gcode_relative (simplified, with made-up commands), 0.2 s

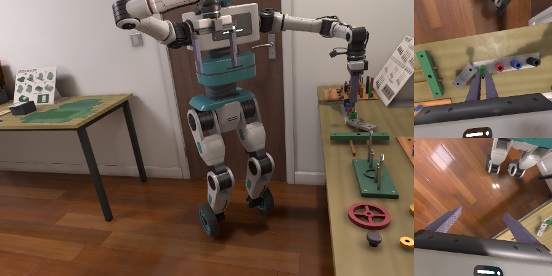R 388 -209 1076, 0 0 -100, 0 100 0, 128. L 504 350 842, 0 0 -100, -74 67 0, 12. Base. Camera 1389 -687 1264, -86 34 -39, 42 90 -13

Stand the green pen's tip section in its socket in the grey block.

T2 G91 G1 X1.6 Y0.8 Z-6.3 A0.0 B0.0 C0.0 S0.5
